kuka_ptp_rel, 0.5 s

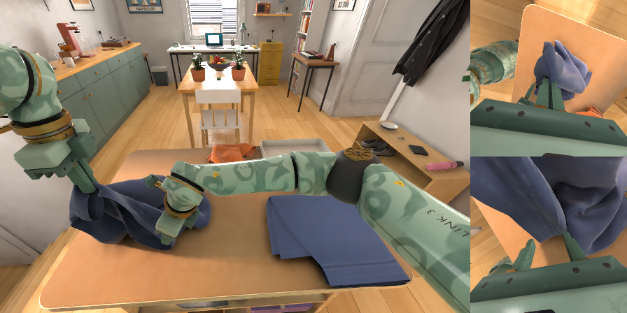R joints 91 -1 -97 87 -126 74 -2, 447 148 73, 11 35 -93, 95 -31 0, 55. L joints 98 58 -69 113 149 -138 23, 450 282 245, 1 0 -100, 100 9 1, 3. Torso joints 279. Base. Head -3 38. Camera 177 -4 526, 78 -3 -62, -4 -100 0

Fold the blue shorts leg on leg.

R: PTP_REL {A1 -0.65, A2 -0.33, A3 -0.75, A4 -1.85, A5 3.62, A6 -1.33, A7 -9.33}
L: GRIP(0.0)
